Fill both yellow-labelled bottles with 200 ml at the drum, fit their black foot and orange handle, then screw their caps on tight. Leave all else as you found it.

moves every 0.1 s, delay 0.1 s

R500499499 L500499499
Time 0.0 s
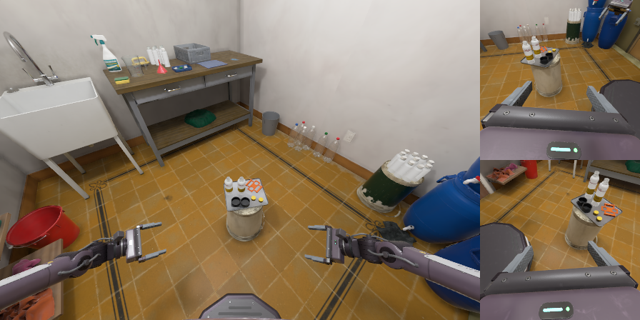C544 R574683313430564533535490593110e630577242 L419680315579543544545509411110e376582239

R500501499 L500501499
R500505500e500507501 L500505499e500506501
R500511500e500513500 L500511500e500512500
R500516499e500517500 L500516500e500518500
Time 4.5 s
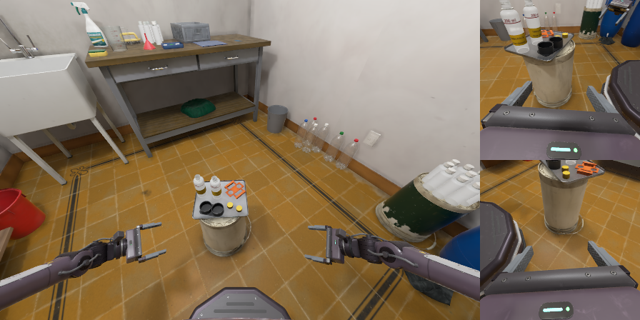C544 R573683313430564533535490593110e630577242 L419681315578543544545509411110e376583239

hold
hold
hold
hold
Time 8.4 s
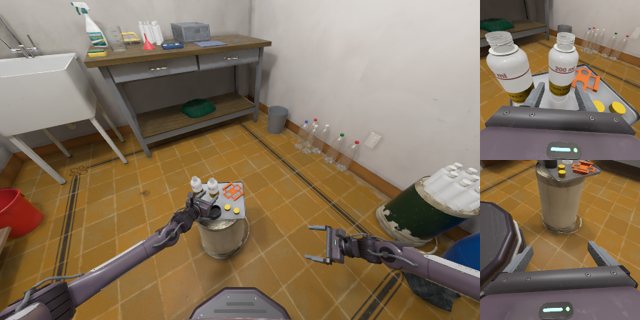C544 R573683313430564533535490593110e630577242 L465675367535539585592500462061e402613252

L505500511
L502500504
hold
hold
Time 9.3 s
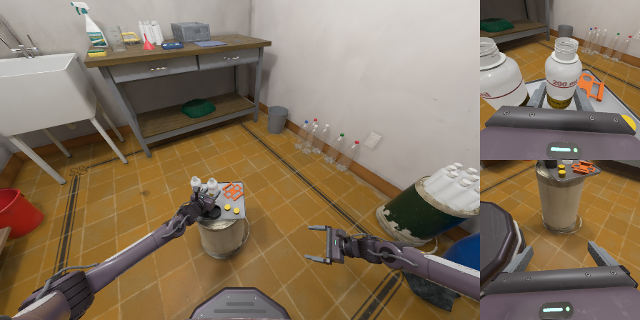C544 R573683313430564533535490593110e630577242 L467675373534539585593500463050e407615256

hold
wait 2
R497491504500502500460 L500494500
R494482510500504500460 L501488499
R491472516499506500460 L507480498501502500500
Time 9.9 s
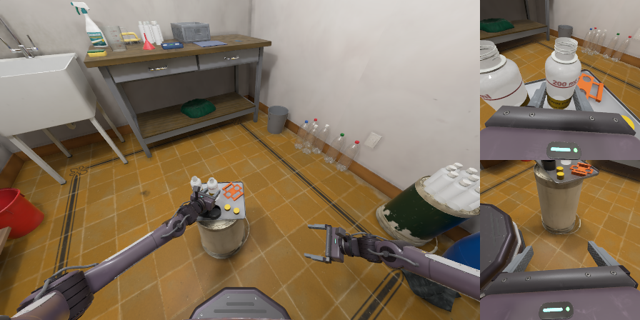C544 R572681314431564535537490592110e630576242 L468674373534539585593500463049e406614256

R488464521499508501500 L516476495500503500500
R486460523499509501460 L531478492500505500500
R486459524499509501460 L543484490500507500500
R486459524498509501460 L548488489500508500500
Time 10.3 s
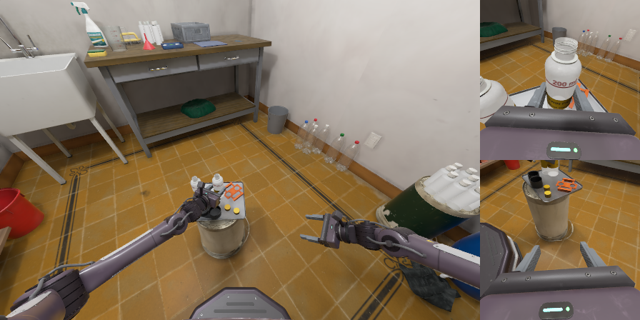C544 R567665324435564542548492587072e632570241 L478665371539539583590500457050e404613257

R486459524498510501467 L548489488500508500500
R486458524499510501500 L548489488500508499500
R486458524499509501500 L548490487500508500500
R486458524499509501500 L546490488500508500500e520507508
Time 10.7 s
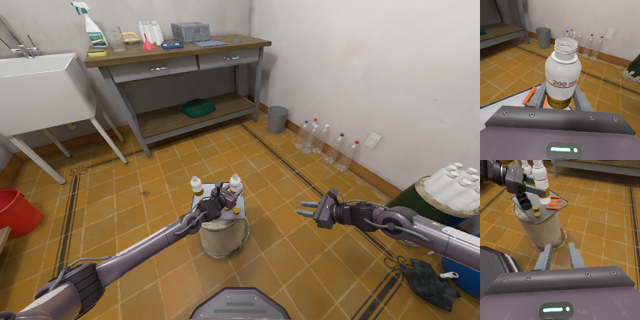C544 R561647334441564549561495579032e632565241 L500660366549539578584500446049e410615261

R486459524499509501500 L543491489500507500500
R486459523499510501500 L533493491500505499500
R486459523499510501500 L523495493500504500500
R487460523499509501500 L511497497
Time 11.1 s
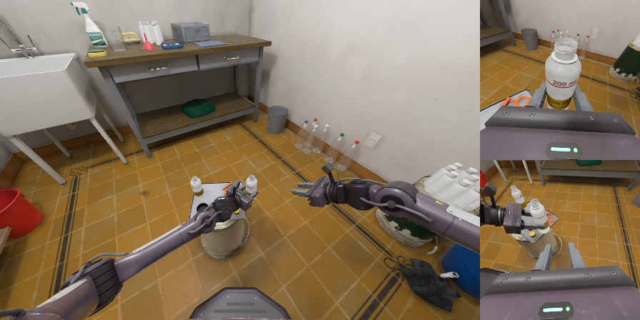C544 R555629345448564556572498569032e632566244 L516657362556539573579500439049e418617264

R487462521499508501500 L503498499
R490470516499506501500
R493479511500504500500
R496489506500503500500
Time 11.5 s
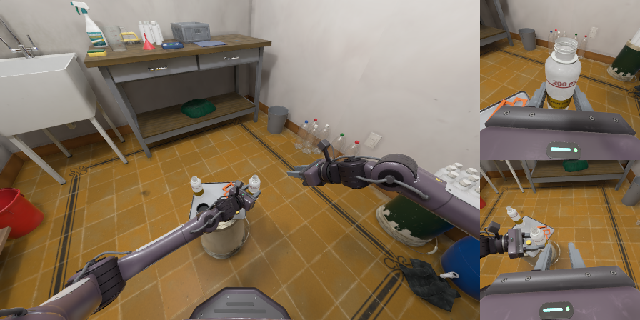C544 R551615354453564561579500561032e630570251 L519657362557540572578500438049e419617265

hold
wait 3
R499499499
R499499498
hold
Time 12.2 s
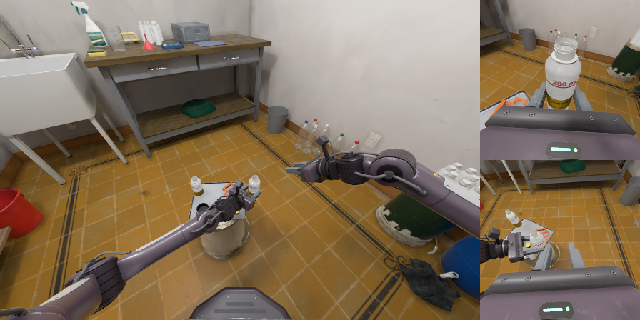C544 R550613355454564562580500559032e629571254 L518657362557540572578500438049e419617265

hold
R499499499
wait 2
B503499496
B508496489
